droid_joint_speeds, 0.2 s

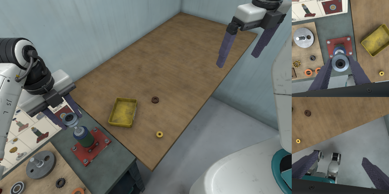R joints 151 27 -122 86 -39 97 -133, 410 -161 317, 0 0 -100, 0 -100 0, 128. L joints 132 65 -110 87 -73 110 -128, 432 424 224, 0 0 -100, 50 -87 0, 47. Torso joints 306. Base. Camera 95 249 658, 61 -16 -78, -31 -95 -6

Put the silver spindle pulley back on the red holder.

[0.00, 0.00, 0.00, 0.00, 0.00, 0.00, 0.00, 0.00, -0.01, 0.05, -0.01, 0.03, -0.03, -0.02, -0.03, 0.71, 0.000, 0.000, 0.000, 0.00]
